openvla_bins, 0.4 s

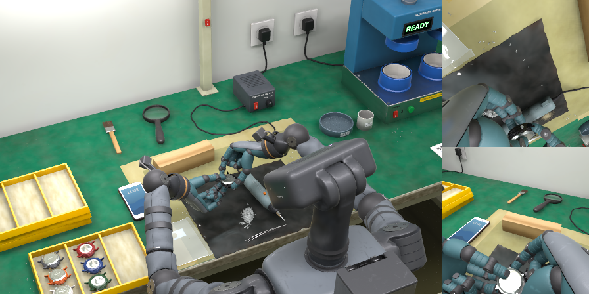R 17 78 1880, -49 83 27, -56 -54 63, 28, tips 15 14 124, 15 69 125, 7 45 65, -10 42 58, -22 41 53. L 2 91 1875, 83 -34 44, 1 -78 -62, 14, tips 15 -32 124, 24 -61 126, 7 -61 125, -9 -40 63, -21 -39 57. Camera 1337, 0 -78 -63

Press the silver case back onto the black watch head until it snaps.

128 128 128 128 128 128 34 129 129 128 128 128 128 128 128 128 128 128 128 128 128 128 128 128 128 128 128 128 29 129 128 127 128 128 128 128 128 128 128 128 128 128 128 128
